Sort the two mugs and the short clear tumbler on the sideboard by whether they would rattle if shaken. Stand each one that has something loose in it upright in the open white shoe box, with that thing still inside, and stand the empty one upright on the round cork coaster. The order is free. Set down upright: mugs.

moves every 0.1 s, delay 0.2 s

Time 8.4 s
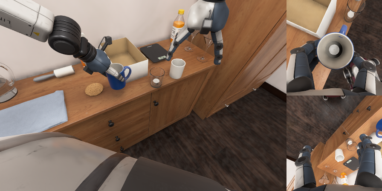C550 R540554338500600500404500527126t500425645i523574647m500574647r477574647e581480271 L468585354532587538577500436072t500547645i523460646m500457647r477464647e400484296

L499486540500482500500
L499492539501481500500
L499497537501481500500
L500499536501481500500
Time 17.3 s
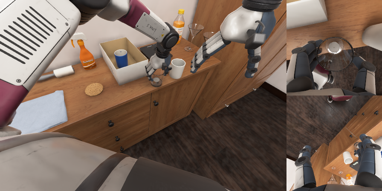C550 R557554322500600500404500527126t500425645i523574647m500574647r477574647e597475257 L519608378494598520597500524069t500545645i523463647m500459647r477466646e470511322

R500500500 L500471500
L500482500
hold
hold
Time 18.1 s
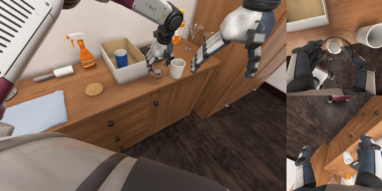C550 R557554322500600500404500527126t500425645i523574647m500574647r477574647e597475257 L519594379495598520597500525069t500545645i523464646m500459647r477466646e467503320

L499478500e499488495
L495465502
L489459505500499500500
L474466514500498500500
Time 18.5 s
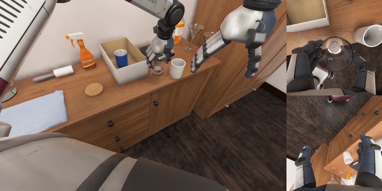C550 R556554322500600500404500527126t500425645i523574647m500574647r477574647e597475257 L518587378494598520597500524069t500545645i523464646m500459647r477466646e466500319

L459480521
L452489527499498500500
L451491528500497500500e471501505
L452492526e475502505
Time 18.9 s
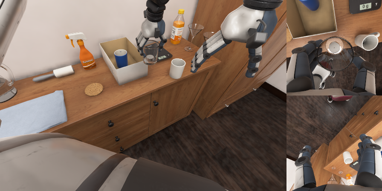C550 R556554322500600500404500527126t500425645i523574647m500574647r477574647e597475257 L508576384494598520596500526069t500545645i523464647m500459647r477466646e458495318

L453494524500498500500e477503503
L457507523500497500500
L465521521
L480537511500498501500
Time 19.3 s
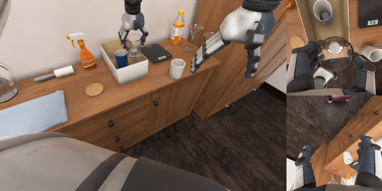C550 R557554323500600500404500527126t500425645i523574647m500574647r477574647e597475257 L488573395494598520596500529069t500545645i523464647m500459647r477466646e447497321

L493548503
L500554499501499500500
L501552499
L500542500
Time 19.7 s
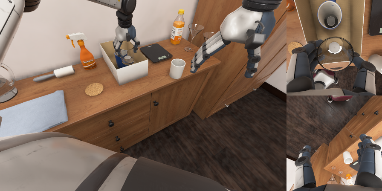C550 R557554322500600500404500527126t500425645i523574647m500574647r477574647e597475257 L478591401493598519595501532069t500545645i523464646m500459647r477466646e443505325

L500532500
L501522500
L500514499
L500506499
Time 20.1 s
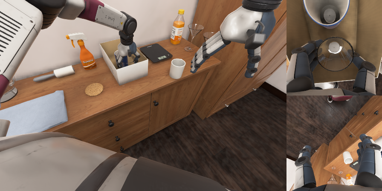C550 R557554322500600500404500527126t500425645i523574647m500574647r477574647e597475257 L478608400493598520595500533069t500545645i523464647m500459647r477466646e444515328

hold
hold
hold
L500501500t500488499i500508499m500508499r500506499
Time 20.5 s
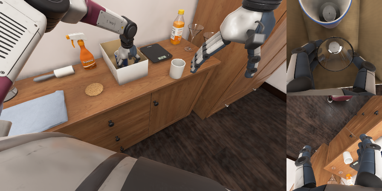C550 R557554322500600500404500527126t500425645i523574647m500574647r477574647e597475257 L478611400493598520595500532069t500545645i523464646m500459647r477466646e445517329

Lt500500501i500501500m500500501r500501500
Lt500501500i500498500m500498500r500498500
Lt500502500i500497500m500497500r500497500
Lt500503500i500496500m500496500r500496500
L500500500t500507500i500488500m500493500r500487500
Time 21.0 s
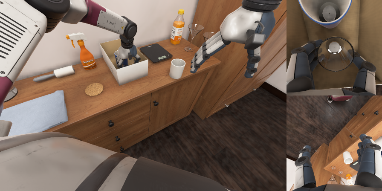C550 R557555322500600500404500527126t500425645i523574647m500574647r477574647e597475257 L478611401493598520595500532072t500548645i523463647m500458647r477465646e445517329

Lt500517500i500480500m500485500r500479500
Lt500514500r500480500
Lt500508500
hold
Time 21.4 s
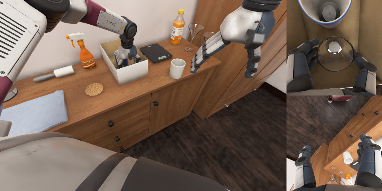C550 R557554322500600500404500527126t500425645i523574647m500574647r477574647e597475257 L478611400493598520595500532092t500557646i523448647m500447647r477450647e445517329

hold
Lt500499499
hold
hold
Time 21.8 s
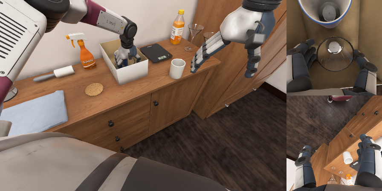C550 R557554322500600500404500527126t500425645i523574647m500574647r477574647e597475257 L478611400493598520595500533101t500561646i523441647m500442647r477442646e445517329

L500494500
L500485500e501489497
L501471500
L502458500500502501500
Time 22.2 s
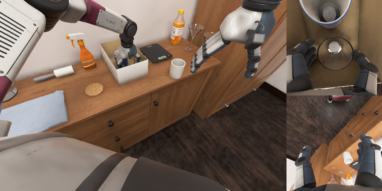C550 R557555322500600500404500527126t500425645i523574647m500574647r477574647e597475257 L478610400493598520595500532101t500560645i523441647m500441647r477441646e444516329

L510453499502506501500
L524457498503512501500
L537468498504516501500
L545480499506517501500
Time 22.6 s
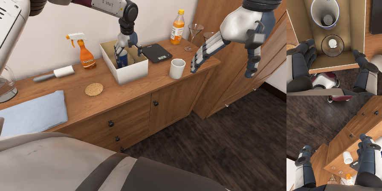C550 R557554322500600500404500527126t500425645i523574647m500574647r477574647e597475257 L480594400493597522596500529101t500560645i523441647m500441647r477441646e444507326

L546491499506518500500
L545497498506519500500e522500498
L544502498506518500500
L544504498506518499500
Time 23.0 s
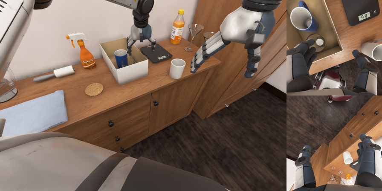C550 R557555322500600500404500527126t500425645i523574647m500574647r477574647e597475257 L497584400498595530600500505101t500560645i523441647m500441647r477441646e450504324

L543505498506518498500
L543505499506518498500
L545505499506519497500
L547506499506519497500
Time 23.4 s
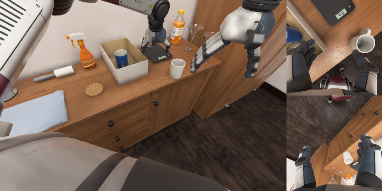C550 R557555322500600500404500527126t500425645i523574647m500574647r477574647e597475257 L516586400508593537598500478101t500560645i523441647m500441647r477441646e459506324

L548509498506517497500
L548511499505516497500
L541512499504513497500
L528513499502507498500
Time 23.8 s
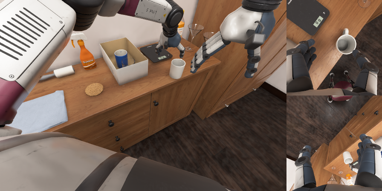C550 R557555322500600500404500527126t500425645i523574647m500574647r477574647e597475257 L539589399523588541587500450101t500560645i523441647m500441647r477441646e467514324

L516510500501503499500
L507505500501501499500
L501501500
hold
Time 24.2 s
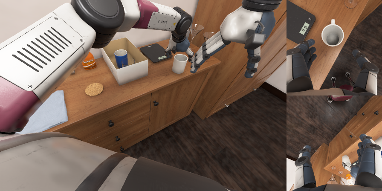C550 R557555322500600500404500527126t500425645i523574647m500574647r477574647e597475257 L549593399529587540581500442101t500560645i523441647m500441647r477441646e475523324

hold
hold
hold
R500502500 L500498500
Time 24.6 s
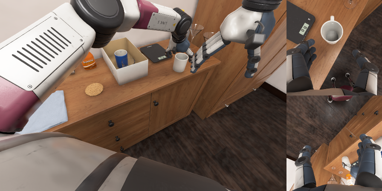C550 R557555322500600500404500527126t500425645i523574647m500574647r477574647e597475257 L550594399529587541581500442101t500560645i523441647m500441647r477441646e475523324

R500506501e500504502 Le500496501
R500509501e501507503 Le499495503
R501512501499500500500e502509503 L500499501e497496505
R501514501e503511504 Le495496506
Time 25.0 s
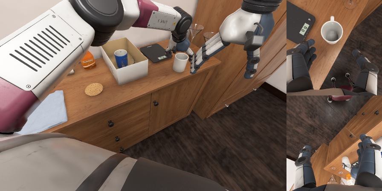C550 R557555322500600500404500527126t500425645i523574647m500574647r477574647e597475257 L550592399529586541581500442101t500560645i523441647m500441647r477441646e475522324

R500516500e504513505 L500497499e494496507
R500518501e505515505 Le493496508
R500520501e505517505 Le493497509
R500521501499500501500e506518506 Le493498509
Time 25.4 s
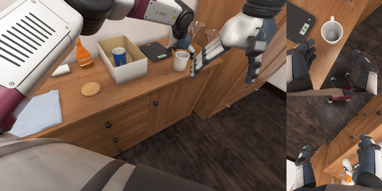C550 R555556317500600499404500527126t500425645i523574647m500574647r477574647e596473254 L548586393529586541581500442101t500560645i523441647m500441647r477441646e472514321

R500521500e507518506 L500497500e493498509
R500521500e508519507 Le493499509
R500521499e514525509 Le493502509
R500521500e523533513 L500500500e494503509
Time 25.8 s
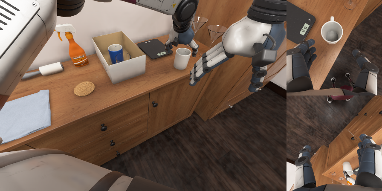C550 R553555309499600498404500527126t500425645i523574647m500574647r477574647e596471247 L546575384529586541581500442101t500560645i523441647m500441647r477441646e466503316

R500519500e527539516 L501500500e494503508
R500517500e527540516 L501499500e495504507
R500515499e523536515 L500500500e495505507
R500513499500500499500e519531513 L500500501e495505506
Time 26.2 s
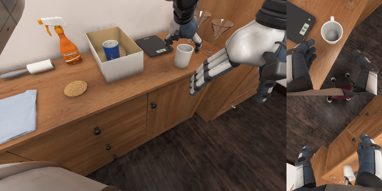C550 R550553299499600498404500527126t500425645i523574647m500574647r477574647e602473243 L543565375529586541581500442101t500560645i523441647m500441647r477441646e461494310

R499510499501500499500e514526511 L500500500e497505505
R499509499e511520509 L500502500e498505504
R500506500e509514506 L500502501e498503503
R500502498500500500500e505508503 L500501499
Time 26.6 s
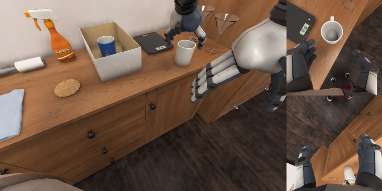C550 R548550292500600499404500527126t500425645i523574647m500574647r477574647e608479242 L541557368529586541581500442101t500560645i523441647m500441647r477441646e457488306

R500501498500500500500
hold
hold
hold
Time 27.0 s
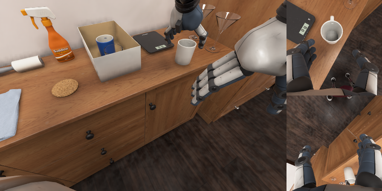C550 R548549290500600500404500527126t500425645i523574647m500574647r477574647e610481242 L541556366529586541581500442101t500560645i523441647m500441647r477441646e456487304

hold
L503508506
L506514512501500499500
L509523518502500498500
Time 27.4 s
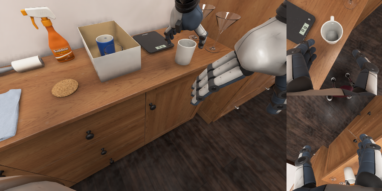C550 R548549290500600500404500527126t500425645i523574647m500574647r477574647e610481242 L541556367529586541581500442101t500560645i523441647m500441647r477441646e456487305

L511529523504500498500
L512530524504500498500
L511526522503500497500
L508520517503500498500
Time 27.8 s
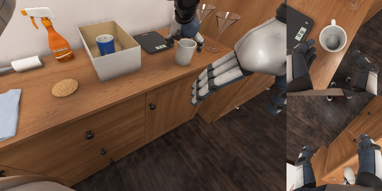C550 R547549290500600500404500527126t500425645i523574647m500574647r477574647e610481242 L545566375531584544581500442101t500560645i523441647m500441647r477441646e460494308

L505514512502500499500
R500500500 L504507505
L501503502
hold
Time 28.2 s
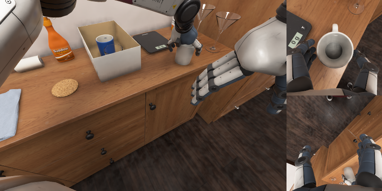C550 R547549290500600500404500527126t500425645i523574647m500574647r477574647e610481242 L548573381533582546581500442101t500560645i523441647m500441647r477441646e465503311

hold
hold
hold
Lt500491500i500509500m500507499r500509500
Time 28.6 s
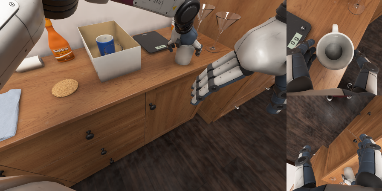C550 R547549290500600500404500527126t500425645i523574647m500574647r477574647e610481242 L548574382533582546581500442101t500560645i523441647m500441647r477441646e465504311

Lt500488500i500512500m500511499r500513500
Li500512500m500511500r500513500
Lt500492500i500512500m500513500r500513500
Lt500495500i500512500m500513500r500512500
Lt500495500i500511500m500512500r500510500
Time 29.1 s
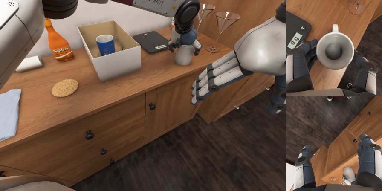C550 R547549290500600500404500527126t500425645i523574647m500574647r477574647e610481242 L548574382533582546581500442084t500552645i523451647m500450646r477452646e465504311

Lt500493500i500505500m500499500r500505500
Lt500502500i500499500m500501500r500500501
Lt500493501i500503500m500505500r500503500
Lt500484499i500509499m500512499r500509499
